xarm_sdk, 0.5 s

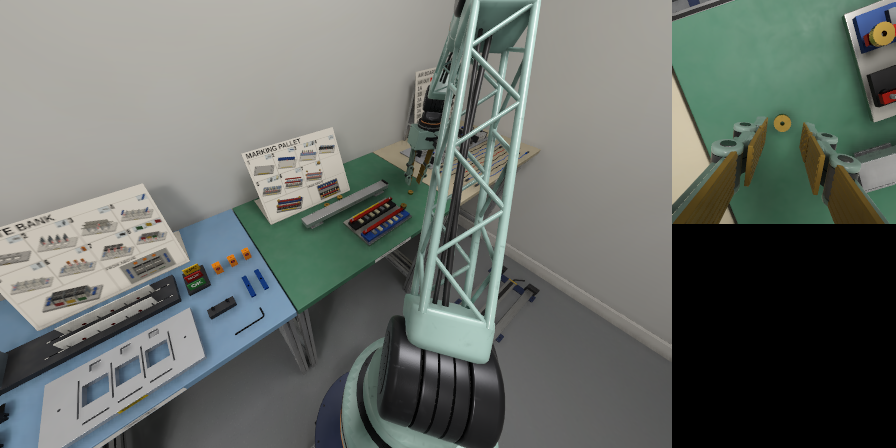R 563 -662 90, -1 2 -100, 43 90 1, 42. Camera 46 162 717, 56 -41 -72, -59 -81 0
arm.set_servo_cartesian([563.0, -662.3, 89.9, 179.2, -1.2, 154.8])
arm.set_gripper_position(202)

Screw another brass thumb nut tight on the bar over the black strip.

arm.set_servo_cartesian([563.5, -663.9, 63.1, 180.0, 0.2, 154.8])
